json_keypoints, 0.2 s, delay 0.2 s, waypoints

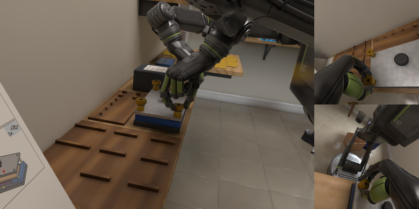R 388 -146 73, -1 0 -100, -95 30 1, 20, tips 14 28 124, 24 63 125, 6 63 124, -10 40 62, -21 40 55. L 390 38 77, -1 0 -100, -91 -42 1, 20, tips 15 -28 124, 24 -63 125, 7 -63 124, -10 -40 62, -21 -40 56. Base. Camera 330 717 327, 15 -92 -35, -98 -20 10
{"right": {"points": [388.8, -146.4, 192.6, 406.7, -151.9, 72.4, 368.6, -139.8, 72.8], "thumb": [14.3, 28.1, 124.3], "index": [23.8, 63.3, 125.0], "middle": [6.2, 63.0, 124.1], "ring": [-9.8, 39.9, 61.5], "little": [-20.7, 39.8, 55.1]}, "left": {"points": [391.0, 37.4, 196.7, 371.8, 29.5, 76.8, 408.2, 46.2, 76.6], "thumb": [14.8, -27.7, 123.7], "index": [23.8, -62.9, 125.1], "middle": [6.6, -62.7, 124.3], "ring": [-9.7, -40.2, 61.8], "little": [-20.9, -39.8, 55.8]}, "base": [0.0, 0.0, 0.000]}

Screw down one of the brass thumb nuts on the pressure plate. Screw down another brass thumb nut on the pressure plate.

{"right": {"points": [388.6, -144.9, 192.9, 394.1, -155.8, 72.8, 380.9, -134.3, 72.9], "thumb": [16.0, 43.7, 120.4], "index": [22.8, 57.1, 122.9], "middle": [5.9, 58.8, 122.4], "ring": [-9.8, 39.9, 58.6], "little": [-20.6, 39.9, 52.7]}, "left": {"points": [391.4, 37.3, 196.6, 377.8, 41.2, 76.8, 402.2, 34.3, 76.5], "thumb": [15.9, -39.2, 120.5], "index": [22.8, -56.5, 122.9], "middle": [6.4, -57.9, 123.1], "ring": [-9.7, -40.2, 59.2], "little": [-20.9, -40.0, 53.3]}, "base": [0.5, -0.2, 0.000]}
